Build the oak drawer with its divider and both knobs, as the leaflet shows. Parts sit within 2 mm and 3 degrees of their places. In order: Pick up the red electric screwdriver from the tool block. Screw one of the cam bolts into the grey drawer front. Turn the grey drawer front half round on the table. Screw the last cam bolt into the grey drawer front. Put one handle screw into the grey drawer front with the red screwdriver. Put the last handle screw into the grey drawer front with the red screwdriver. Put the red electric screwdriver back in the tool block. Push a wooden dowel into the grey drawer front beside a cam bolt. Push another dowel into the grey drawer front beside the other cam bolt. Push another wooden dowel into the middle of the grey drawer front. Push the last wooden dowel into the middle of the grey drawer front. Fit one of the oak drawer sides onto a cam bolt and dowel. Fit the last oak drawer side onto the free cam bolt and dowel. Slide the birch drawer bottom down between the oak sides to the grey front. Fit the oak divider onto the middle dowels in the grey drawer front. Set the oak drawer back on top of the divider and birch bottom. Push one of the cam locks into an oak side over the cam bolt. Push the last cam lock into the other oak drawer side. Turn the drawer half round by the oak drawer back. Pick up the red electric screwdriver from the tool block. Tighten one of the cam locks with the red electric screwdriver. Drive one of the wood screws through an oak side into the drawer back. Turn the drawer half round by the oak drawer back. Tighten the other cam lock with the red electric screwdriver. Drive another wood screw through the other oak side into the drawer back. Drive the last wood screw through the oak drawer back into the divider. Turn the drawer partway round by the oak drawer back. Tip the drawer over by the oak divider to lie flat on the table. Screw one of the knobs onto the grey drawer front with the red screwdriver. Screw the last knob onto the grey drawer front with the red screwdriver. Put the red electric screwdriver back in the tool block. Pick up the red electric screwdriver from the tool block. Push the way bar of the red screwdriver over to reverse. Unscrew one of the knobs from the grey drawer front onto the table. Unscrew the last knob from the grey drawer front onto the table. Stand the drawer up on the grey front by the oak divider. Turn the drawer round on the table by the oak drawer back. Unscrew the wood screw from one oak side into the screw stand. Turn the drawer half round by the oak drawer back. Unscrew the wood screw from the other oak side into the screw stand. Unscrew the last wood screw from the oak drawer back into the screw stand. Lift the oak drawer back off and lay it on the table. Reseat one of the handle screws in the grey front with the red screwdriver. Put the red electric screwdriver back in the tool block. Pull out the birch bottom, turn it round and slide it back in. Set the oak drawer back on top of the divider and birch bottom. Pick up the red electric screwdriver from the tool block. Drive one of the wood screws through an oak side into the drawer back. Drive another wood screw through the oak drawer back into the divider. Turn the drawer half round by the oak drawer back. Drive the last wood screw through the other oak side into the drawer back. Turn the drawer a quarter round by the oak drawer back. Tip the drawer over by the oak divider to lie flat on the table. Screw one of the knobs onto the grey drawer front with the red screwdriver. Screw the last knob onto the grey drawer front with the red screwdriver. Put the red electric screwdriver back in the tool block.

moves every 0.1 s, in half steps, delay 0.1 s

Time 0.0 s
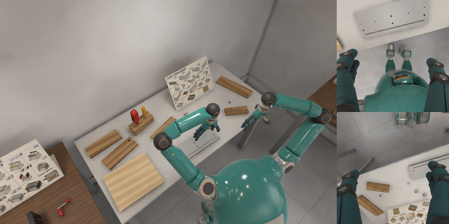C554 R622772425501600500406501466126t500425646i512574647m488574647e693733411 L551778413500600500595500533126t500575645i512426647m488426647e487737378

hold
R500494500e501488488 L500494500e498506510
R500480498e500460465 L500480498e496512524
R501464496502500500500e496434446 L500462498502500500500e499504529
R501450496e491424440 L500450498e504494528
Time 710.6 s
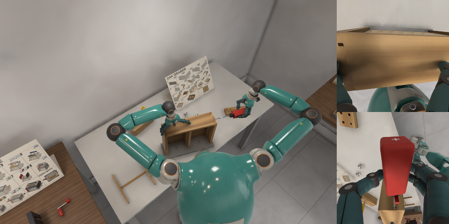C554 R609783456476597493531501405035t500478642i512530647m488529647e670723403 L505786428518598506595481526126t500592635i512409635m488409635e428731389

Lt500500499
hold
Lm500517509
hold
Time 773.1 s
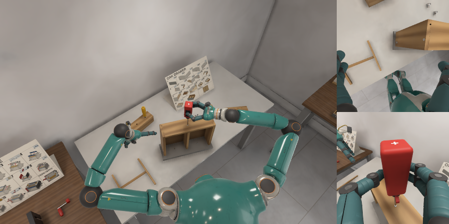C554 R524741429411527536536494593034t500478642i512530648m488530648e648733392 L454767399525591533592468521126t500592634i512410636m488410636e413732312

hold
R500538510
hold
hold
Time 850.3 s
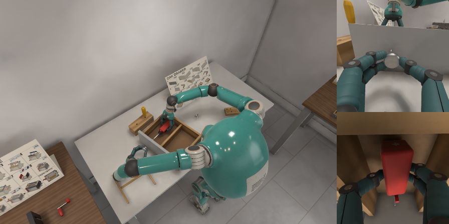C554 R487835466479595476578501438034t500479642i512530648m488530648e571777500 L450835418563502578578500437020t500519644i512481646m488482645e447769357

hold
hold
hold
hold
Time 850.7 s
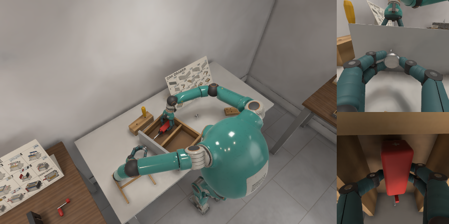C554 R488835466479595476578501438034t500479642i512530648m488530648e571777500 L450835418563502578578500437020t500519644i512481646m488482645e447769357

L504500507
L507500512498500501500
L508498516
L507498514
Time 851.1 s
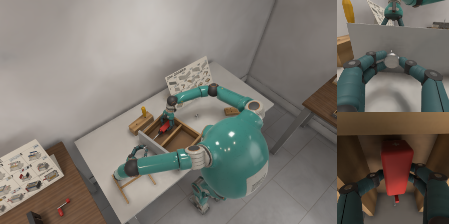C554 R488835466479595476578501438034t500479642i512530648m488530648e571777500 L451835419563503578578500437020t500519644i512481646m488482645e447768357

L506500508
hold
L500500500500498502500
hold
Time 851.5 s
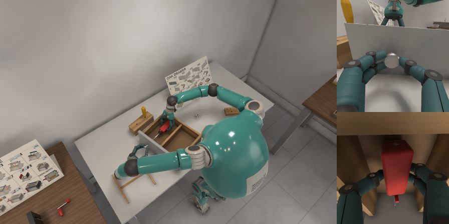C554 R487835466479595476578501438034t500479642i512530648m488530648e571777500 L452835421563503578578500437020t500519644i512481646m488482645e447768357

L500498500500500500500
Lt500469485i500529486
L503500503
L505500505
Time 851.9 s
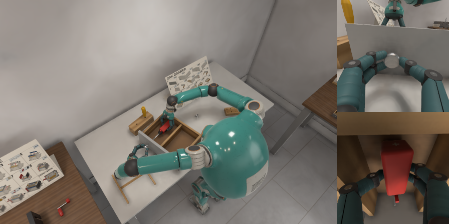C554 R487835466479595476578501438034t500479642i512530648m488530648e571777500 L452835421562504578578500438020t500519644i512481646m488482645e447767357

hold
hold
Lt500468483
hold
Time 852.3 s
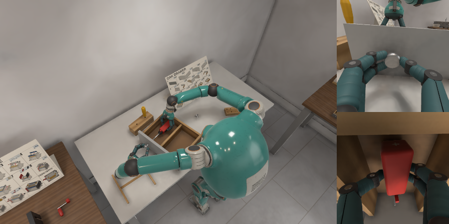C554 R488835466479595476578501438034t500479642i512530648m488530648e571777500 L452835422562504578578500438020t500519645i512482645m488483645e447767357

L500498500
L501498502
L503500503
L505500505
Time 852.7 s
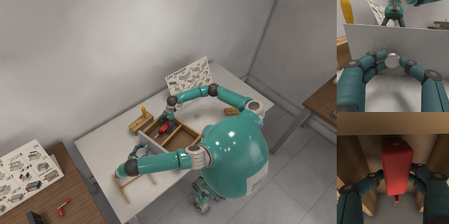C554 R488835466479595476578501438034t500479642i512530648m488530648e571777500 L453834422562504578578500438020t500519645i512482645m488483645e447767357

L507500506
L505500505
L503500505
L503500505
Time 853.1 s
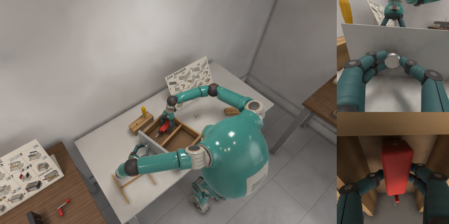C554 R488835466479595476578501438034t500479642i512530648m488530648e571777500 L453835423562504578578500438020t500519645i512482645m488483645e447767357

R500498500 L500500500
hold
hold
hold
hold
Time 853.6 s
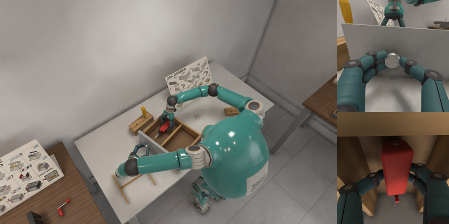C554 R488835466479595476578501438034t500479642i512530648m488530648e571777500 L453835423562504578578500438020t500519645i512482645m488483645e447767357

hold
hold
L501500502
L503500503
L505498505
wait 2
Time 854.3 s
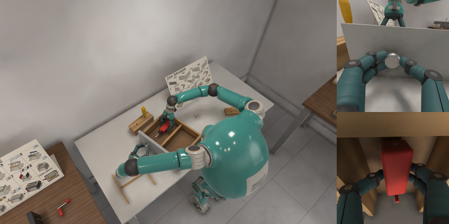C554 R488835466479595476578501438034t500479642i512530648m488530648e572777500 L454835423562504578578500438020t500519645i512482645m488483645e447767357

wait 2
R495498495
R496498493
R496496493
R496496493 L503500503
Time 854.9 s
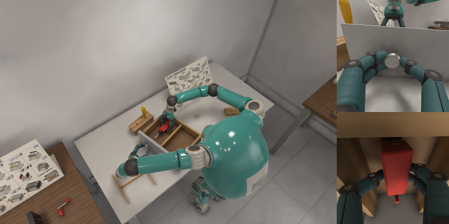C554 R488835466480595476578501438034t500479642i512530648m488530648e571777500 L454835423562504578578500438020t500520645i512482645m488483645e447767357

R496496493
R496498493
hold
hold
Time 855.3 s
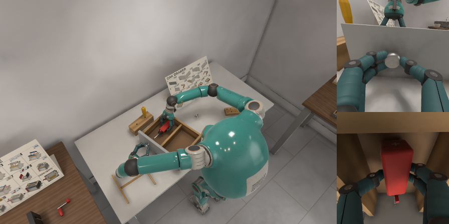C554 R487835466480595476578501438034t500479642i512530648m488530648e571777500 L454835423562504578578500438020t500520645i512482645m488483645e447767357

R496496493
Lt500467482i500527487m500527487
hold
hold
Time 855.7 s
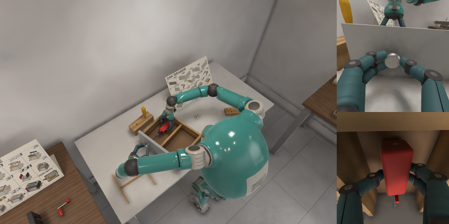C554 R487835466480595476578501438034t500479642i512530648m488530648e571777499 L453835423562504578578500438020t500520645i512482645m488483645e447767357

R496498493
hold
R494496490
hold
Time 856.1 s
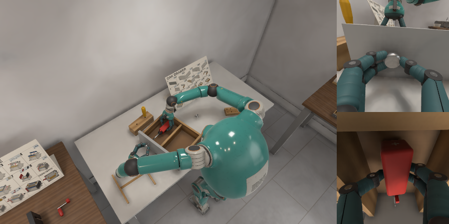C554 R487835466480595476578501438034t500479642i512530648m488530648e571777499 L453835423562504578578500438020t500519645i512482645m488483645e447767357

hold
hold
hold
hold
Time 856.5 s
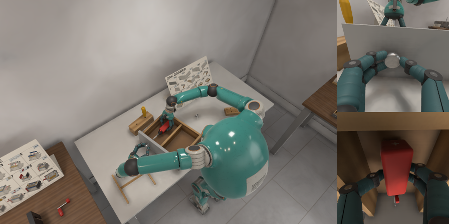C554 R487835466480595476578501438034t500479642i512530648m488530648e570777499 L453835423562504578578500438020t500519645i512482645m488483645e447767357

R494496488
hold
hold
hold
